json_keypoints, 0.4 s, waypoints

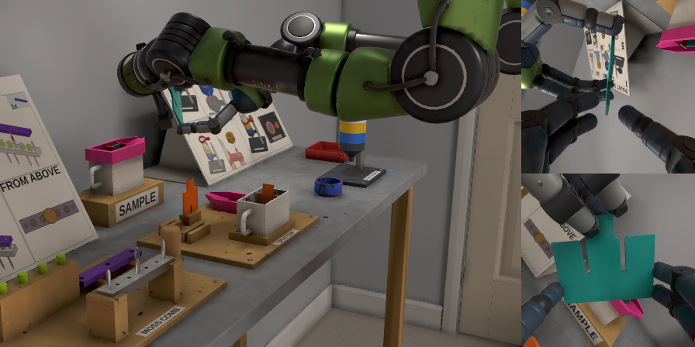R 608 31 215, 83 50 -26, 53 -53 66, 80, tips 0 -50 145, 12 47 147, -12 47 147. L 600 85 261, 44 -87 -25, 83 49 -25, 18, tips 0 18 145, 12 -17 147, -12 -17 147. Camera -154 1020 435, 50 -82 -26, -85 -53 1
{"right": {"points": [509.1, -28.2, 246.5, 582.1, 58.0, 182.3, 634.8, 4.8, 248.5], "thumb": [0.0, -49.7, 145.1], "index": [11.5, 47.3, 146.7], "middle": [-11.5, 47.2, 146.5]}, "left": {"points": [547.4, 189.2, 290.4, 615.6, 94.7, 256.2, 583.9, 75.9, 265.8], "thumb": [0.0, 18.3, 145.4], "index": [11.5, -16.9, 146.6], "middle": [-11.5, -16.9, 146.6]}}

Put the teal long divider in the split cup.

{"right": {"points": [509.1, -28.2, 246.4, 586.0, 54.2, 187.2, 630.9, 8.8, 243.7], "thumb": [0.0, -37.1, 145.2], "index": [11.5, 37.5, 146.7], "middle": [-11.5, 37.2, 146.5]}, "left": {"points": [550.0, 180.7, 281.8, 618.7, 86.3, 247.9, 586.3, 67.2, 257.7], "thumb": [0.0, 19.0, 145.4], "index": [11.5, -17.0, 146.5], "middle": [-11.5, -17.0, 146.5]}}
